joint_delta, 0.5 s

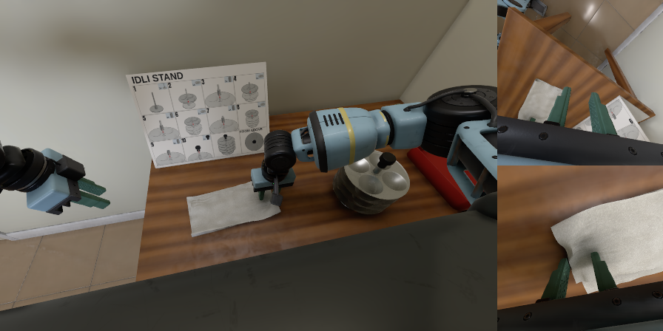R joints 102 33 -109 107 76 -68 77, 426 -130 22, 1 4 -100, -1 100 4, 34. L joints 108 69 -91 124 90 -73 -12, 418 271 173, 12 -24 -96, 91 41 1, 29. Torso joints 456. Base. Camera 156 -14 563, 58 -12 -80, -20 -98 0

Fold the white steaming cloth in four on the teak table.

R490497497492492506499500
